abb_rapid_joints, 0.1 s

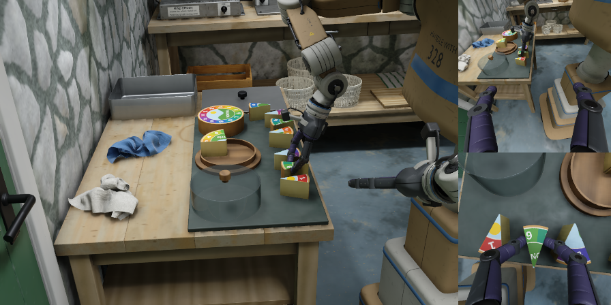R joints 87 34 -121 127 -67 -44 -84, 337 -252 64, 37 -3 -93, -9 -100 0, 27, tips 0 -21 146, 0 22 147. L joints 40 63 -36 124 -62 26 140, 289 159 248, -7 -86 -51, -99 11 -4, 126, tips 0 75 146, 0 -74 147. Torso joints 556. Base. Camera 701 813 707, -16 -87 -47, -98 20 -4
T_ROB_R: MoveAbsJ [86.8,33.6,-120.7,127.2,-67.1,-43.8,-84.2], vmax, fine, tool0;
T_ROB_R: g_MoveTo 26.9;
T_ROB_R: Set_thumb [0.0,-21.3,146.4];
T_ROB_R: Set_index [0.0,22.2,146.7];
T_ROB_L: MoveAbsJ [39.8,62.6,-36.0,123.5,-62.1,25.9,140.3], vmax, fine, tool0;
T_ROB_L: g_MoveTo 126.1;
T_ROB_L: Set_thumb [0.0,74.6,146.0];
T_ROB_L: Set_index [0.0,-74.1,146.5];
Set_torso [556.2];
Set_base [0.0,0.0,0.0];

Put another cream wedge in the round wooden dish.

T_ROB_R: MoveAbsJ [86.8,33.6,-120.7,127.2,-67.0,-43.8,-84.3], vmax, fine, tool0;
T_ROB_R: g_MoveTo 11.2;
T_ROB_R: Set_thumb [0.0,-16.3,144.4];
T_ROB_R: Set_index [0.0,15.2,144.7];
Set_base [0.1,0.0,0.0];
